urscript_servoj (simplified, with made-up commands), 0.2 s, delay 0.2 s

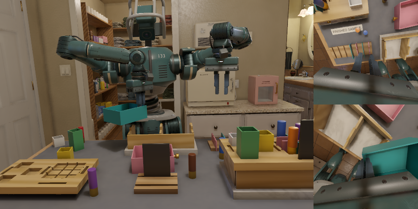R joints 110 26 -104 112 -75 79 40, 381 -59 174, 0 0 -100, 67 -74 -1, 3. L joints 117 40 -111 83 -69 89 9, 522 238 247, 0 0 -100, -49 -87 0, 20. Torso joints 437. Base. Camera 1341 -57 365, -98 7 -18, 8 100 -4
right: servoj([1.9199, 0.4595, -1.8228, 1.9539, -1.3062, 1.3718, 0.6957])
right: rq_move(249)
left: servoj([2.0462, 0.6920, -1.9444, 1.4406, -1.2062, 1.5608, 0.1652])
left: rq_move(208)
set_torso([0.437])
set_base([0.000, 0.000, 0.0000])

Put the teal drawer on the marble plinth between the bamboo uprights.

right: servoj([1.8992, 0.3983, -1.7791, 1.9630, -1.3103, 1.3948, 0.4708])
right: rq_move(255)
left: servoj([2.0454, 0.6928, -1.9447, 1.4421, -1.2071, 1.5591, 0.1657])
